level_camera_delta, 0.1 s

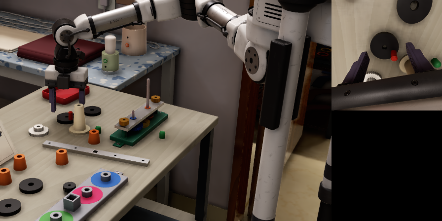R -253 677 1428, -1 100 0, 100 1 -7, 70. Base. Camera 716, 2 43 90, 100 -4 0

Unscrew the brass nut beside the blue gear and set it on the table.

R520457486500505500468 B500500500
